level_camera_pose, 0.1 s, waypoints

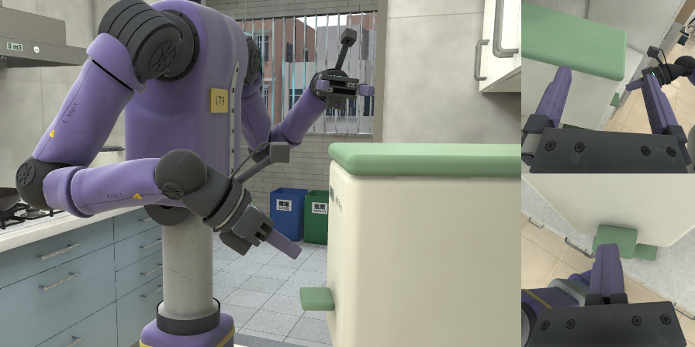R 41 187 622, 78 59 21, 25 2 -97, 0. L 150 -36 843, 7 7 -100, -99 -11 -8, 68. Camera 490, 0 14 99, 100 -1 0
R510547405578559521525502403000 L538491461507507400401489492068

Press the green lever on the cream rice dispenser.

R512551407575563521526500404001
